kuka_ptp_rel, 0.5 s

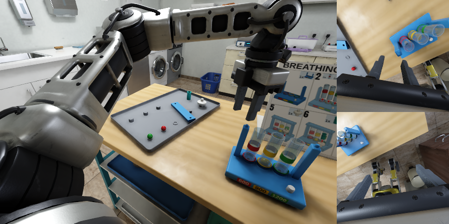R joints 155 35 -119 91 -40 103 -132, 360 -181 337, 0 0 -100, 1 -100 0, 110. L joints 118 33 -102 85 -68 96 21, 477 156 182, 0 1 -100, -51 -86 -1, 42. Torso joints 285. Base. Head 46 32. Camera 103 64 380, 60 61 -53, 71 -70 0

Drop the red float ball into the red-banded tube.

L: PTP_REL {A1 -0.66, A2 22.67, A3 -2.26, A4 11.88, A5 -6.85, A6 0.73, A7 -11.73}
